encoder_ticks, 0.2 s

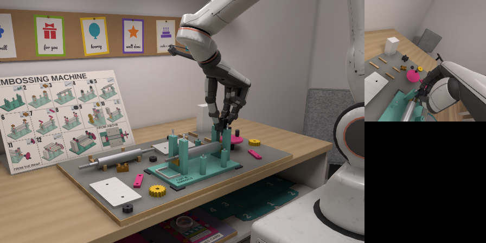R joints -8 5 117 -64 82 93, 517 -74 156, 1 -2 -100, 1 -100 2, 18, tips 21 47 176, 33 86 178, 8 86 178, -14 61 79, -31 60 72. Torso joints 519. Base. Camera -160 634 415, 75 -61 -27, -63 -78 2
1952,2100,3384,1315,2982,3110,18,21,47,176,33,86,178,8,86,178,-14,61,79,-31,60,72,519,0,0,2048

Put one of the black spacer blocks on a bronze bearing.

1952,2122,3400,1318,2947,3149,3,23,65,171,32,76,175,8,77,174,-14,62,79,-31,59,73,519,0,0,2048
